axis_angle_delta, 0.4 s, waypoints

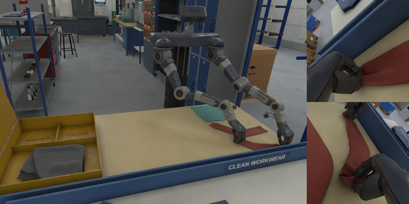R 581 156 14, 1 1 -100, 84 54 1, 4, tips 17 42 121, 21 59 124, 4 61 124, -12 58 121, -28 60 109. L 700 388 18, 0 0 -100, -100 -1 0, 0, tips 16 -54 118, 22 -59 126, 4 -56 125, -12 -51 122, -28 -53 109. Base. Camera 1589 -740 809, -87 28 -41, 28 96 4

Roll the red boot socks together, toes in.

right position: -0.3 -0.1 1.4; rotation: -0.63 0.77 -0.10 0.4; gripper: 0.0; thumb: 0.1 1.0 -0.4; index: -0.1 -0.8 -0.2; middle: 0.1 -0.2 -0.1; ring: 0.0 -0.1 0.0; little: 0.0 0.0 0.0
left position: -0.2 0.0 2.1; thumb: 0.3 -2.1 -1.3; index: -0.2 2.5 -1.1; middle: 0.1 1.1 -0.5; ring: 0.0 0.0 0.0; little: 0.0 0.0 0.0
